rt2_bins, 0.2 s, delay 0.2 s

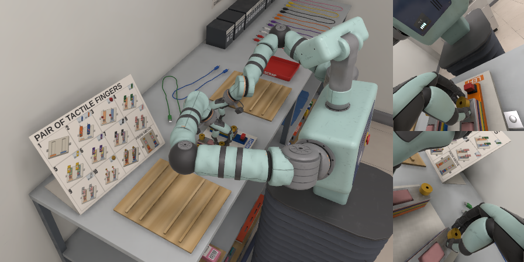R 472 -46 917, 1 0 -100, 96 26 1, 16, tips 12 25 105, 18 54 105, 3 53 105. L 390 56 916, 0 0 -100, 86 51 0, 16, tips 13 -25 104, 18 -54 105, 3 -53 104. Base. Camera 11 926 1847, 36 -64 -68, -87 -50 1

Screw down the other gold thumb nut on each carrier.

0 128 128 128 128 128 128 252 128 128 128 128 128 128 128 128 128 128 128 128 128 128 128 253 128 128 128 128 128 128 128 128 128 128 128 128
